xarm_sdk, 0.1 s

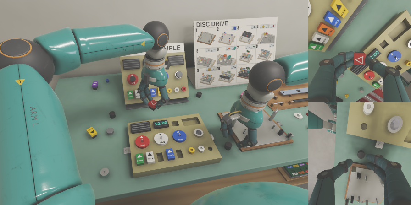R 360 -172 857, 1 0 -100, 97 26 0, 32, tips 0 -25 146, 12 24 147, -12 24 147. L 524 58 903, 0 1 -100, -77 -64 -1, 24, tips 0 20 145, 12 -21 146, -12 -21 147. Base. Camera 69 153 1319, 73 -16 -67, -20 -98 1
right.set_servo_cartesian([359.5, -172.4, 857.5, 179.7, 0.2, 105.2])
right.set_gripper_position(217)
right.move_thumb(0.0, -25.4, 145.6)
right.move_index(11.5, 23.7, 146.7)
right.move_middle(-11.5, 24.0, 146.7)
left.set_servo_cartesian([524.0, 58.4, 903.3, -179.5, 0.5, -50.4])
left.set_gripper_position(158)
left.move_thumb(0.0, 19.9, 145.0)
left.move_index(11.5, -20.8, 146.4)
left.move_middle(-11.5, -20.6, 146.6)
base.move(0.0, 0.0, 0.0)

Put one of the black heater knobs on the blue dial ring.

right.set_servo_cartesian([359.5, -171.9, 857.9, 179.7, 0.1, 105.0])
right.move_index(11.5, 23.8, 147.0)
right.move_middle(-11.5, 23.6, 147.0)
left.set_servo_cartesian([497.7, 18.1, 901.1, -180.0, 0.1, -73.1])
left.set_gripper_position(58)
left.move_thumb(0.0, 11.6, 142.0)
left.move_index(11.5, -14.1, 144.8)
left.move_middle(-11.5, -13.7, 144.9)
base.move(0.0, -0.1, 0.0)
